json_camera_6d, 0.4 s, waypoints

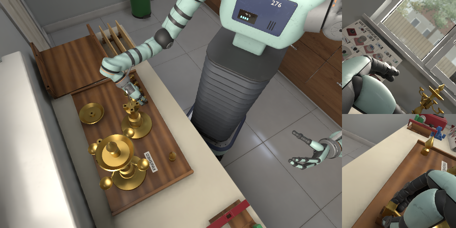R -128 -71 932, 35 28 89, 47 78 -42, 15, tips 13 24 104, 18 50 106, 3 53 105. L 382 100 618, -92 -38 9, 36 -76 54, 81, tips 13 10 103, 18 -89 104, 3 -89 105. Camera 829, 2 -49 -87
{"right": {"position": [-0.128, -0.071, 0.932], "rotation": [0.811, -0.566, -0.146, 0.466, 0.776, -0.425], "gripper": 0.015, "thumb": [0.013, 0.024, 0.104], "index": [0.018, 0.050, 0.106], "middle": [0.003, 0.053, 0.105]}, "left": {"position": [0.382, 0.100, 0.618], "rotation": [0.139, -0.528, -0.838, 0.365, -0.759, 0.539], "gripper": 0.081, "thumb": [0.013, 0.010, 0.103], "index": [0.018, -0.089, 0.104], "middle": [0.003, -0.089, 0.105]}}

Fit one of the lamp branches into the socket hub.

{"right": {"position": [-0.128, -0.071, 0.933], "rotation": [0.811, -0.564, -0.152, 0.464, 0.780, -0.421], "gripper": 0.009, "thumb": [0.013, 0.024, 0.105], "index": [0.018, 0.049, 0.105], "middle": [0.003, 0.045, 0.105]}, "left": {"position": [0.382, 0.100, 0.619], "rotation": [0.140, -0.528, -0.837, 0.365, -0.759, 0.540], "gripper": 0.081, "thumb": [0.013, 0.010, 0.103], "index": [0.018, -0.089, 0.104], "middle": [0.003, -0.089, 0.105]}}
